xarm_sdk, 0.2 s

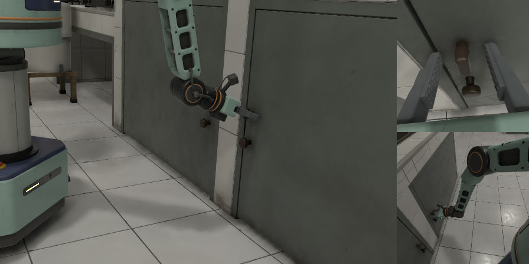R 637 274 356, 65 65 -38, 72 -70 3, 48. Camera 779 -948 658, -22 93 -28, 97 25 6
arm.set_servo_cartesian([636.9, 274.4, 355.8, 175.1, -67.7, 50.2])
arm.set_gripper_position(507)

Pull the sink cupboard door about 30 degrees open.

arm.set_servo_cartesian([633.4, 270.5, 329.5, 177.0, -63.1, 48.0])
